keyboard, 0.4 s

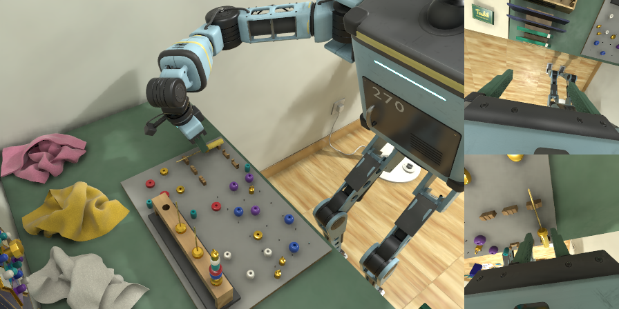R -89 684 711, 29 94 18, -56 2 83, 36. L 390 391 252, 0 100 0, -57 0 82, 110. Base. Camera 743, 0 72 70, 100 0 0

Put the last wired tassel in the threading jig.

R> d3 f12 w3
